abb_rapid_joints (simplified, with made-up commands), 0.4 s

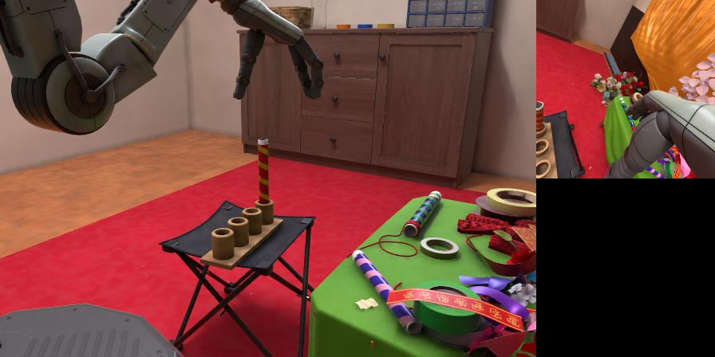R joints -44 5 127 -25 -103 31, 452 262 667, 0 0 -100, 100 0 0, 115, tips 19 -13 148, 27 125 149, 5 126 150, -16 126 145. Torso joints 378. Camera 284 -566 765, 17 93 -31, 98 -18 0
MoveAbsJ [-43.5,5.1,127.2,-24.8,-102.7,31.4], v10, fine, tool0;
g_MoveTo 115.2;
Set_thumb [19.3,-12.8,147.6];
Set_index [27.3,125.1,149.1];
Set_middle [5.1,125.7,149.9];
Set_ring [-16.3,126.1,145.5];
Set_torso [377.8];

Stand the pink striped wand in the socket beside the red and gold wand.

MoveAbsJ [-41.0,3.7,127.7,-23.5,-101.0,30.1], v50, fine, tool0;
g_MoveTo 108.3;
Set_thumb [19.3,-5.8,148.6];
Set_index [27.3,118.1,150.1];
Set_middle [5.1,118.7,149.9];
Set_ring [-16.3,119.1,145.5];
